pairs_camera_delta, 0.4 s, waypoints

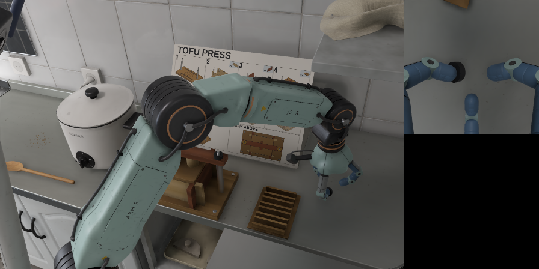R 323 129 971, 21 71 67, 54 -65 53, 40, tips 0 -28 132, 24 14 133, -24 14 133. Base. Camera 774, -9 -78 -63

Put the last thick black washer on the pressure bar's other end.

position x=+1 y=+9 z=+7 grip=+1 thumb thumb_x=+0 thumb_y=+0 thumb_z=+0 index index_x=+0 index_y=+0 index_z=+0 middle middle_x=+0 middle_y=+0 middle_z=+0 | base forward=+0 left=+0 turn_left=+0.0
